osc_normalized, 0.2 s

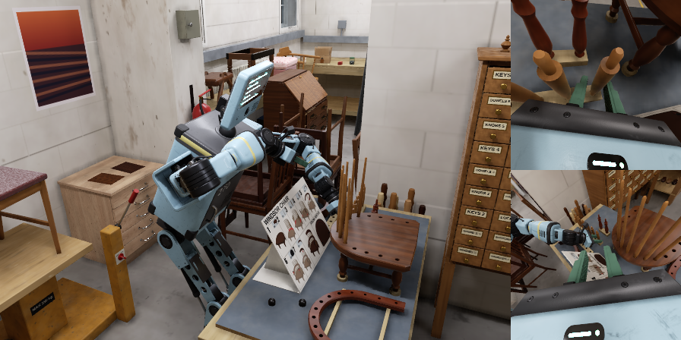R 442 -30 1185, 48 67 -57, 81 -59 -1, 30. L 602 207 827, 71 -27 -65, -36 -93 1, 30. Base. Camera 890 -1379 1755, -40 83 -39, 91 42 -2

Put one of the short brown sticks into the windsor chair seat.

[0.000, 0.000, 0.000, 0.000, 0.000, 0.000, 0.46, 0.002, 0.000, -0.002, 0.000, 0.000, 0.000, 1.00, 0.000, 0.000, 0.000]
